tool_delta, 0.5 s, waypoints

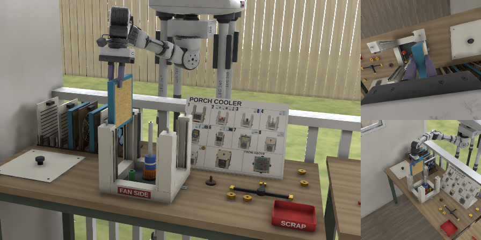R -212 287 1362, -5 98 -17, -96 0 27, 22. Base. Camera 658, 1 29 96, 100 -3 0

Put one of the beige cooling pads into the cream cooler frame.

R482500600500500500495 B500500500
